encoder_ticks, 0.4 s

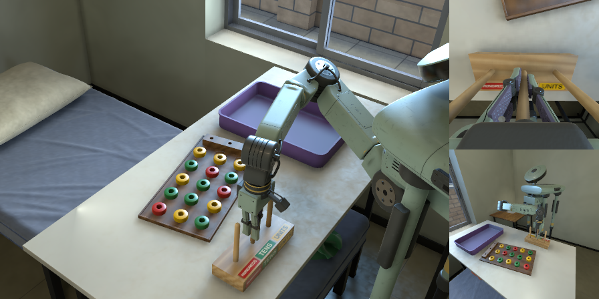R joints 4 109 -78 128 -68 88 -78, 384 320 90, 2 -1 -100, 40 -92 2, 11. Torso joints 578. Base. Camera -376 884 1065, 67 -42 -61, -51 -86 2
2091,3291,1160,3509,1272,3051,1165,11,578,0,0,2048

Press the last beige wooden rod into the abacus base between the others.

2088,3282,1138,3516,1253,3039,1169,0,578,0,0,2048
